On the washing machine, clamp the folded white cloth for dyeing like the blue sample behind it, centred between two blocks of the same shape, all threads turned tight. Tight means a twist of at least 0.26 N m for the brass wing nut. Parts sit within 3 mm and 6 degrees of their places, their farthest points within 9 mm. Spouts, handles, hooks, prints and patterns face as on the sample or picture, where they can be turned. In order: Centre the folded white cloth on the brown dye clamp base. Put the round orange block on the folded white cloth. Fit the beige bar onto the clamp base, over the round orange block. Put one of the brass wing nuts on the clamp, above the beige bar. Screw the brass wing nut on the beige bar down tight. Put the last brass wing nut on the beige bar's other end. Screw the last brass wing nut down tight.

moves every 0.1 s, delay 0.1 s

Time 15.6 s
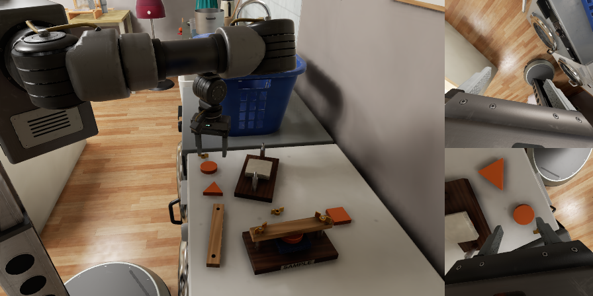C534 R490634443500600500402500522069e523540398 L379548568500600500567500425110e330471528

R496510501500499500500
R499504500
hold
hold
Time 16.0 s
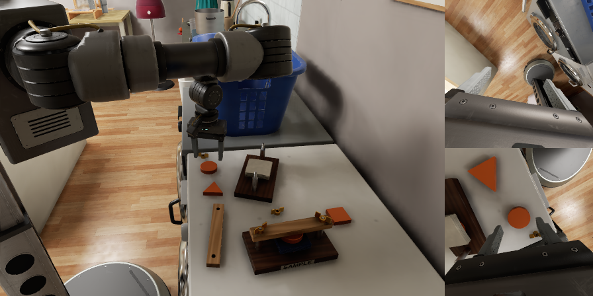C534 R488638443500600500402500521069e522543400 L380548568500600500567500425110e330471528

hold
R500508500
R500515500
R500522500
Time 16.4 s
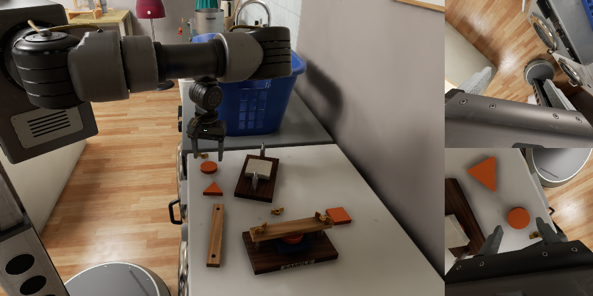C534 R488639443500600500402500521069e522544400 L379548568500600500567500425110e330471528

R501522500
R500519500
R500514500
hold
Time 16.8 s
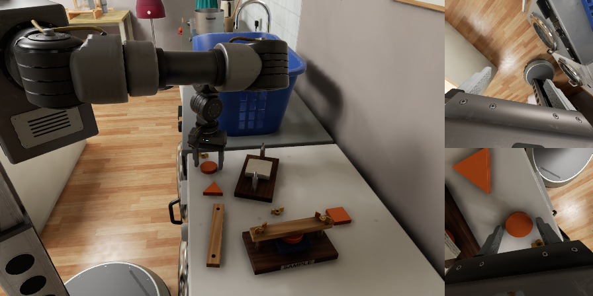C534 R488647443500600500402500521069e521550401 L380548568500600500567500425110e330471528

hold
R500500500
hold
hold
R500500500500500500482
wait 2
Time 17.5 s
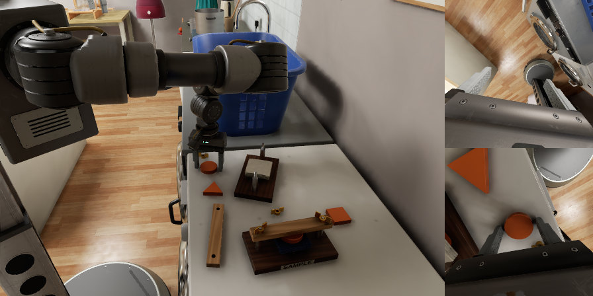C534 R488649443500600500402500521059e521551401 L380548568500600500567500425110e330471528

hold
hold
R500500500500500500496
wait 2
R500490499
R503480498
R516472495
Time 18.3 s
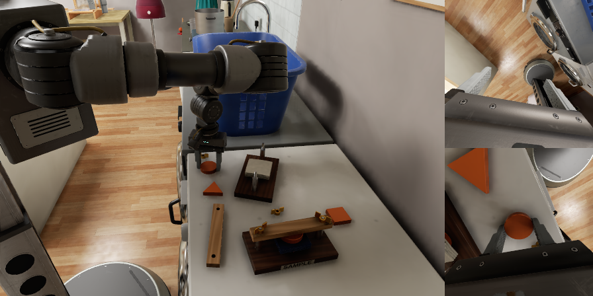C534 R488648443500600500402500521054e521551401 L380548568500600500567500425110e330471528

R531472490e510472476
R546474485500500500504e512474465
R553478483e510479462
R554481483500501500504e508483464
